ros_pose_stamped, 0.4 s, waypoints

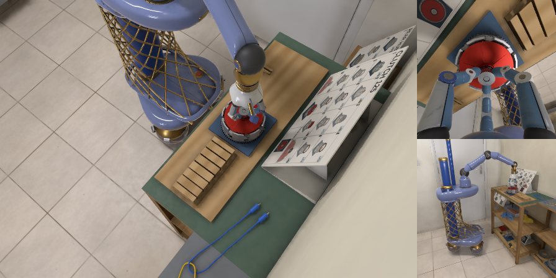R 601 -226 922, -1 -1 -100, -94 -34 1, 25, tips 0 -20 145, 17 10 146, -18 10 146. Base. Camera 870 -659 1838, -29 29 -91, 78 63 -5
pose: {position: {x: 0.6008, y: -0.2263, z: 0.9222}, orientation: {x: 0.817, y: -0.576, z: -0.002, w: 0.005}}
gripper: {position: 0.0248}
thumb: {thumb_x: 0.0000, thumb_y: -0.0202, thumb_z: 0.1454}
index: {index_x: 0.0175, index_y: 0.0105, index_z: 0.1456}
middle: {middle_x: -0.0178, middle_y: 0.0104, middle_z: 0.1460}
base: {forward: 0.0000, left: 0.0000, turn_left: 0.000}

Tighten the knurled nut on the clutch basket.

pose: {position: {x: 0.6015, y: -0.2257, z: 0.9260}, orientation: {x: 0.734, y: -0.679, z: 0.000, w: 0.004}}
gripper: {position: 0.0095}
thumb: {thumb_x: 0.0000, thumb_y: -0.0018, thumb_z: 0.1358}
index: {index_x: -0.0067, index_y: -0.0013, index_z: 0.1313}
middle: {middle_x: 0.0058, middle_y: -0.0057, middle_z: 0.1298}
base: {forward: 0.0000, left: 0.0001, turn_left: 0.000}
